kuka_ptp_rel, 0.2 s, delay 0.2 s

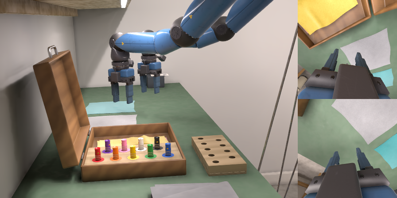R joints -11 41 50 0 -91 -78, 650 -102 138, 0 0 -100, 100 -2 0, 55. L joints -12 42 47 0 -90 100, 655 98 137, 0 -1 -100, 100 -2 0, 56. Torso joints 800. Base. Camera -172 1222 449, 52 -83 -22, -85 -52 -4

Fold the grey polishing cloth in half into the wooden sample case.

R: PTP_REL {A1 -0.21, A2 0.10, A3 -0.14, A4 -0.12, A5 0.02, A6 0.21}
L: PTP_REL {A1 0.21, A2 -0.12, A3 0.19, A4 0.12, A5 -0.05, A6 -0.21}
SET_base({forward 12.9, left -34.6, turn_left 2.95})
